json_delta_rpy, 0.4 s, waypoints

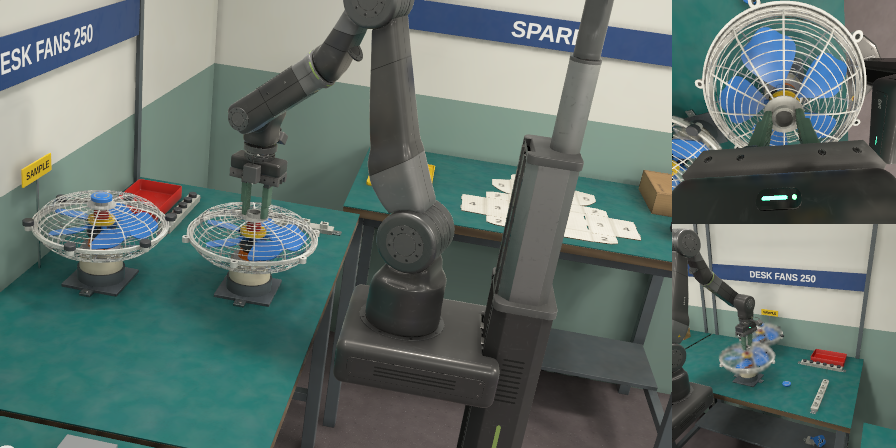R 407 -176 191, 0 0 -100, -98 19 0, 33. Base. Camera 60 1419 865, 10 -92 -39, -98 -15 12

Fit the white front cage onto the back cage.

{"arm": {"position": {"x": 0.0, "y": 0.4, "z": -0.4}, "rotation": {"roll": 0.1, "pitch": 0.0, "yaw": 0.3}, "grip": 0.42}, "base": {"forward": -0.2, "left": 0.2, "turn_left": 0.0}}
